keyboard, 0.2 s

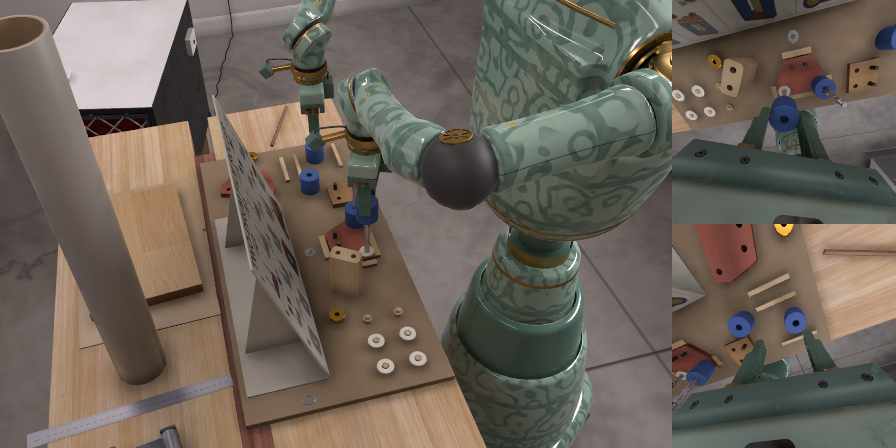R -72 845 1156, 1 100 1, -8 -1 100, 52. L 29 803 883, 1 100 -1, 19 1 98, 39. Base. Camera 959, -2 70 72, 100 3 0

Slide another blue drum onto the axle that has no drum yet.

L> a1 f25 x38
